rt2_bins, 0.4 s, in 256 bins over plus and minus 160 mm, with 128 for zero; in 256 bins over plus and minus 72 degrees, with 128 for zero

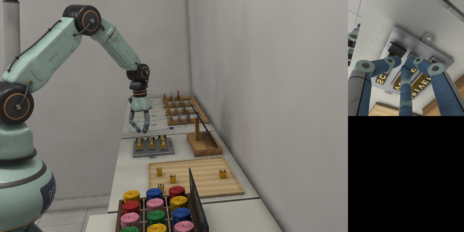R 370 401 871, 0 1 -100, 100 0 0, 7, tips 0 -17 145, 7 4 147, -7 4 147. Base. Camera 404 -1138 1326, 6 96 -25, 99 -8 -6

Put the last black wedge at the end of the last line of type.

0 128 128 128 128 128 128 214 128 109 129 128 128 128 128 128 128 128 128 128
